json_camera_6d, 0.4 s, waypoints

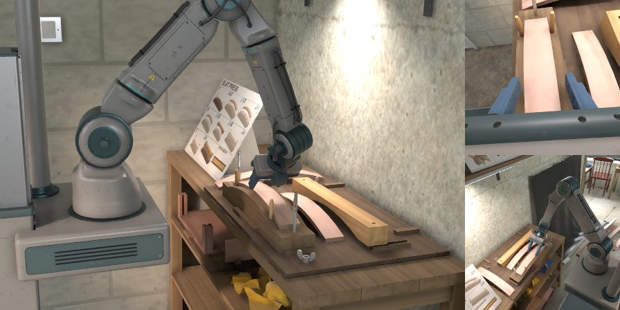R 84 71 1601, -23 47 85, 96 -6 29, 62. Base. Camera 596, 1 -97 -26
{"arm": {"position": [0.084, 0.071, 1.601], "rotation": [-0.187, -0.882, 0.433, 0.955, -0.060, 0.290], "gripper": 0.062}, "base": [0.000, 0.000, 0.000]}

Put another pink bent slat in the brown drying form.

{"arm": {"position": [0.180, 0.072, 1.620], "rotation": [-0.190, -0.855, 0.482, 0.960, -0.059, 0.274], "gripper": 0.059}, "base": [0.000, 0.000, 0.000]}
